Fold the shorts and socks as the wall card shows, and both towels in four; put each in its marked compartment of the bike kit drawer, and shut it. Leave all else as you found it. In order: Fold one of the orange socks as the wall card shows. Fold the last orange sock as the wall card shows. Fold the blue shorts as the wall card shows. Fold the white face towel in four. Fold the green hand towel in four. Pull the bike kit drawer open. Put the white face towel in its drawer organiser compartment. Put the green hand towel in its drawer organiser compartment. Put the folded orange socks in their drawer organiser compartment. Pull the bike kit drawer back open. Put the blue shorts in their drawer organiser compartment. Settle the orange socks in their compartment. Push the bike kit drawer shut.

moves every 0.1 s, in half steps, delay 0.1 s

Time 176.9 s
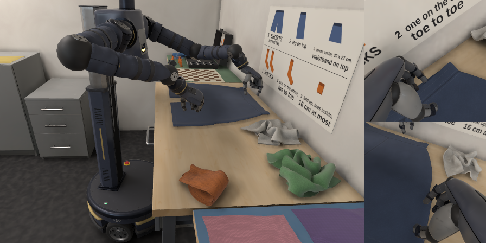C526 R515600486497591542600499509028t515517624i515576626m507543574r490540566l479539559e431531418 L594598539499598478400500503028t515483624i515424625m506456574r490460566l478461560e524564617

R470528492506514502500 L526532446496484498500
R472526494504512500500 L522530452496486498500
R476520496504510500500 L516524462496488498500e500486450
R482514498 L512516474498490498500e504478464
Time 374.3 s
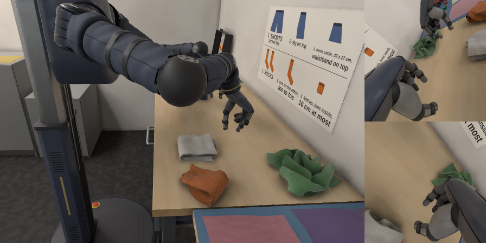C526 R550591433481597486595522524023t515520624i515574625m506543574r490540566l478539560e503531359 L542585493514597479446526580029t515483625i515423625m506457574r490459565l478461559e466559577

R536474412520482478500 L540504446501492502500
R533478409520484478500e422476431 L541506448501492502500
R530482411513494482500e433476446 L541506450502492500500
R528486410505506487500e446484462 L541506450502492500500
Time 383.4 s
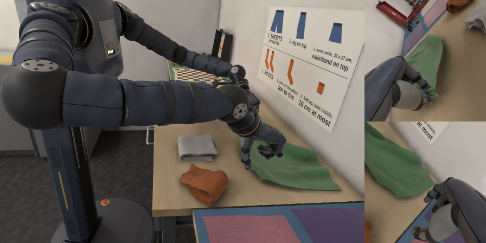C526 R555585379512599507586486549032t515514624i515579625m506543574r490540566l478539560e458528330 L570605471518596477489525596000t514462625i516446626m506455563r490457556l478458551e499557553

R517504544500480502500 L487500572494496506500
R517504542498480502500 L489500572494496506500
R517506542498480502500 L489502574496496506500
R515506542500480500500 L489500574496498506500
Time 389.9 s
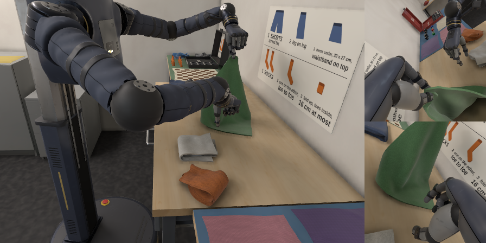C526 R543592452506596526552474582032t515514624i515579625m506543574r490540566l478539560e485541353 L557546508506597475477526594000t514462625i516446626m506455563r490457556l478458551e487532581

hold
hold
hold
hold
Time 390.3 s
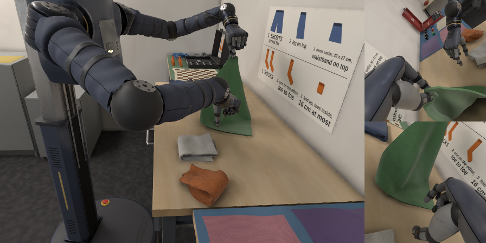C526 R543592452506596526552474582032t515514624i515579625m506543574r490540566l478539560e485541353 L557546508506597475477526594000t514462625i516446626m506455563r490457556l478458551e487532581

hold
hold
hold
hold
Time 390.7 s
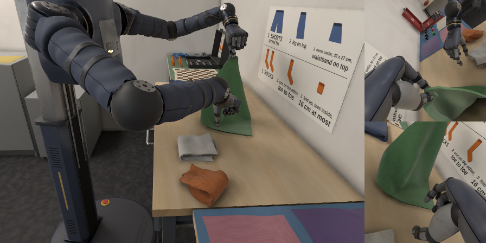C526 R543592452506596526552474582032t515514624i515579625m506543574r490540566l478539560e485541353 L557546508506597475477526594000t514462625i516446626m506455563r490457556l478458551e487532581

hold
hold
hold
hold
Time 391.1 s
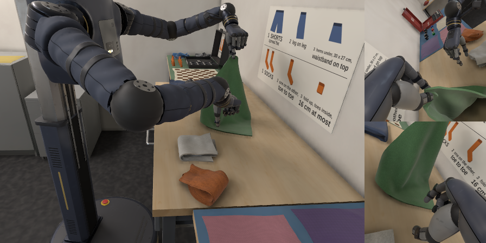C526 R543592452506596526552474582032t515514624i515579625m506543574r490540566l478539560e485541353 L557546508506597475477526594000t514462625i516446626m506455563r490457556l478458551e487532581

hold
hold
hold
hold
R492500506498502500500 L508506506500502498500
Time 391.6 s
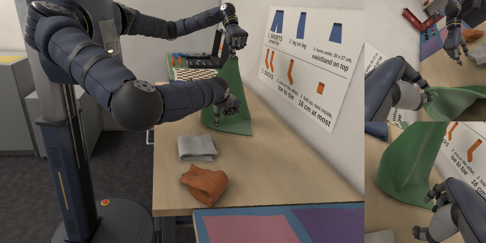C526 R543592452506596526552474582032t515514624i515579625m506543574r490540566l478539560e485541353 L557546508506597475477526594000t514462625i516446626m506455563r490457556l478458551e487532581

R484502516 L518512514500504496500
R476502526496504500500 L528518524500506494500
R472500530492504498500 L534524529502508492500
R472498532492504498500 L534530531502510492500
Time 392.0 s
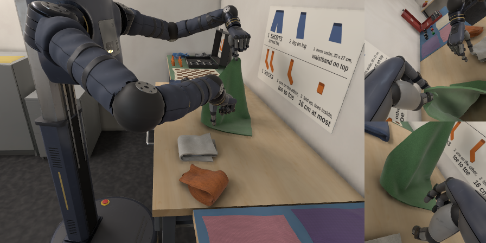C526 R539593456507597524554476581032t515514624i515579625m506543574r490540566l478539560e485542354 L562549512509596475481526595000t514462625i516446626m506455563r490457556l478458551e488533580

R474500532494506498500 L530532532502508492500
R478500532494506498500 L526534534502506494500
R480498532494504500500 L524534534502506494500e506502494
R480500532494504500500 L523536536502508494500
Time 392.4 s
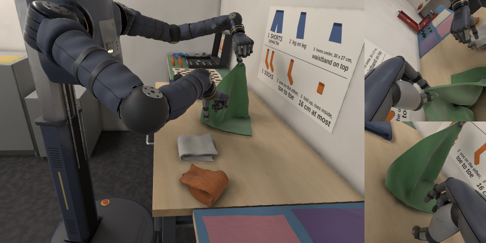C526 R534592463509598518557480580032t515514624i515579625m506543574r490540566l478539560e487546358 L568557519512596475488526596000t514462625i516446626m506455563r490457556l478458551e490535577

R482502532494504500500 L519538538502506496500
R484504530494506502500 L517542536502506496500
R486504530494506502500 L515540536500506496500
R486504530494504500500 L511542536500506496500
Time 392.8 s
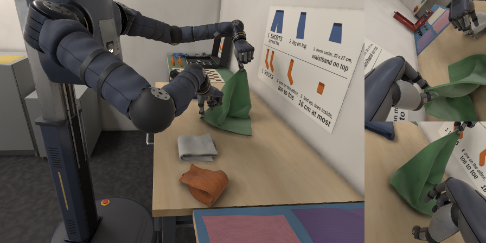C526 R530593470509599513560484578032t515514624i515579625m506543574r490540566l478539560e491549367 L573566528515596475495526596000t514462625i516446626m506455563r490457556l478458551e492537575

R488504530496504500500 L506544534502506496500
R490504532496504502500 L504544532
R492504532496504502500 L502544532500502498500
R494506530496504502500 L502546532500504498500
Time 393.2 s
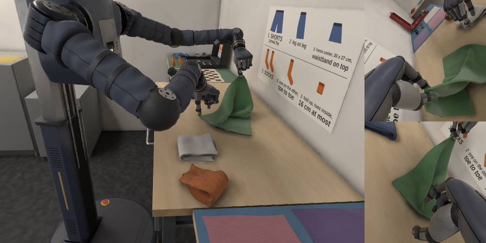C526 R528594476508599510562487577032t515514624i515579625m506543574r490540566l478539560e493551372 L574575534516596475498526597000t514462625i516446626m506455563r490457556l478458551e492539574

R494508530496504502500e512502532 L502546530502504496500
R496506526498504502500e512500530 L500542526
R496504524498504502500 L498538524500502498500
R496504520 L498530518
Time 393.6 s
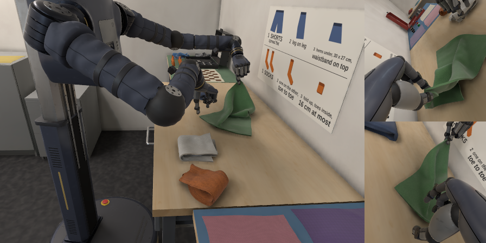C526 R527595482507599508565490575032t515514624i515579625m506543574r490540566l478539560e495552379 L575585541517595475501525597000t514462625i516446626m506455563r490457556l478458551e493542572

R498504512498502502500 L498522512
R498502506 L500512506
hold
hold
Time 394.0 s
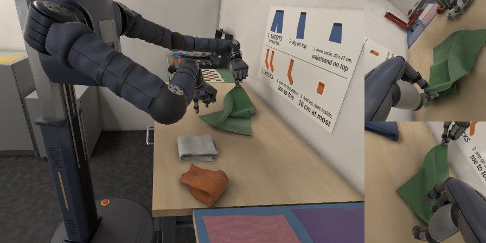C526 R527596485506600506566492575032t515514624i515579625m506543574r490540566l478539560e496552383 L575589543517595474501526597000t514462625i516446626m506455563r490457556l478458551e493544571

hold
hold
hold
R504502512500502500500t500503500i500498500
R508506524500504500500t500507500i500494500m500500498r500500498l501501498
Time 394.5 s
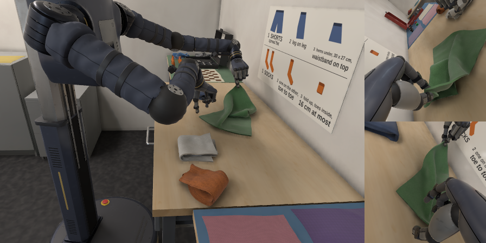C526 R527596485506600506566492575032t515514624i515579625m506543574r490540566l478539560e496552383 L575589543517595475501526597000t514462625i516446626m506455563r490457556l478458551e493544571

R513510538498508502500t500501500i500499500m500501500r500500501l501500500
R515516546496510504500m500500501r500500501
R517520550496510504500l500500501
R517522548496510502500
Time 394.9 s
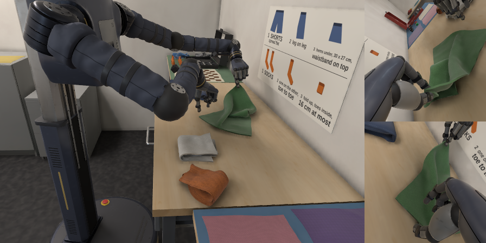C526 R529598492504600505570494571028t515517624i515577625m506544574r490540566l479539559e498554392 L575589543517595475501525597000t514462625i516446626m506455563r490457556l478458551e493544571

R515524544496512502500
R513526542498512502500
R513530542498512502500
R513532542498512502500e495502556
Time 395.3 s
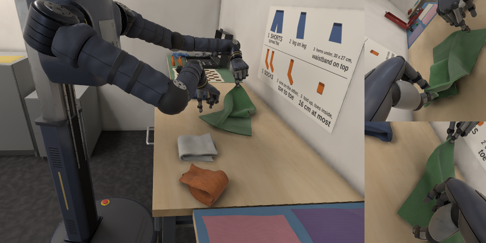C526 R533604502502600502576498565030t515516624i515578625m506543575r490540566l479539560e498556405 L575589543517595475501525597000t514462625i516446626m506455563r490457556l478458551e493544571

R511532534498510502500
R508532522498510500500
R502530508500506500500
R500522502
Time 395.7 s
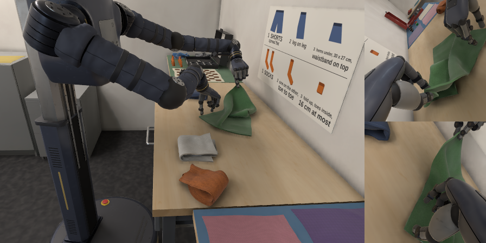C526 R535611509500600500581500559030t515516624i515578625m506543575r490540566l479539560e496557416 L575589543517595475501525597000t514462625i516446626m506455563r490457556l478458551e493544571

R500512498
hold
hold
hold
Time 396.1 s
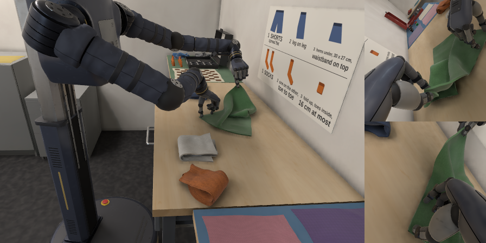C526 R535614510500600500581500558030t515516624i515578625m506543575r490540566l479539560e495558417 L574589543517595475501525597000t514462625i516446626m506455563r490457556l478458551e493544571

R502502500t501505500i500496500
hold
R502504500t500505500i500496500
R502504500t500504500i500496500
R502504500t500504500
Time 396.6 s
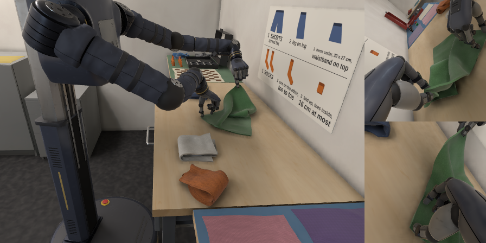C526 R536614510500600500581500558025t515519624i515574625m506543575r490540566l479539560e495558417 L574589543517595475501525597000t514462625i516446626m506455563r490457556l478458551e493544571

R502504502i500496500
R502504502t500504500i500496500 L500500500
R502504500t500504500
R502504500t500504500i500496500
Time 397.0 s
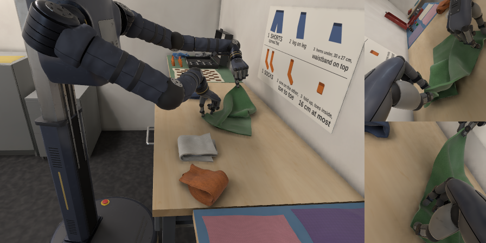C526 R536614510500600500581500558021t515521624i515571625m506543575r490540566l479539560e495558418 L574589543517595475501525597000t514462625i516446626m506455563r490457556l478458551e493544571

R502504500t500505500i500496500
R504504502i500496500
Rt500505500i500496500
R502504500t500505500i500496500
